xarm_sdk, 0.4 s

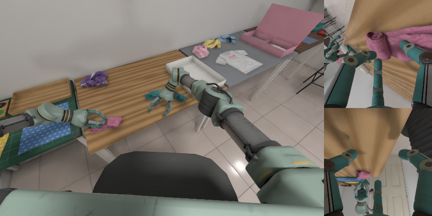R 553 57 837, -34 46 -82, -94 -18 29, 89, tips 0 -53 147, 46 26 146, -46 26 147. L 455 357 839, 31 -67 -67, -28 61 -74, 36, tips 0 56 149, 10 -6 147, -9 -5 147. Base. Head 3 52. Camera 102 7 1425, 62 3 -79, 5 -100 0
right.set_servo_cartesian([553.4, 57.4, 836.6, 160.3, 29.6, -89.2])
right.set_gripper_position(535)
right.move_thumb(0.0, -52.8, 146.8)
right.move_index(45.6, 26.4, 146.4)
right.move_middle(-45.7, 26.3, 146.8)
left.set_servo_cartesian([455.3, 357.3, 839.0, -132.3, 0.2, -155.1])
left.set_gripper_position(218)
left.move_thumb(0.0, 55.8, 148.8)
left.move_index(10.3, -5.9, 146.7)
left.move_middle(-9.5, -5.5, 146.8)
base.move(0.0, 0.0, 0.0)
head.move(2.8, 51.6)

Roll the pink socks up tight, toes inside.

right.set_servo_cartesian([553.5, 57.6, 836.6, 160.4, 29.6, -89.1])
right.set_gripper_position(538)
right.move_thumb(0.0, -53.1, 146.8)
right.move_index(45.6, 26.9, 146.2)
right.move_middle(-45.8, 26.9, 146.7)
left.set_servo_cartesian([455.2, 358.4, 838.5, -135.3, 0.0, -155.1])
left.set_gripper_position(253)
left.move_thumb(0.0, 64.7, 147.3)
left.move_index(10.4, -6.0, 146.7)
left.move_middle(-9.7, -5.4, 146.8)
base.move(-0.3, 0.1, 0.0)
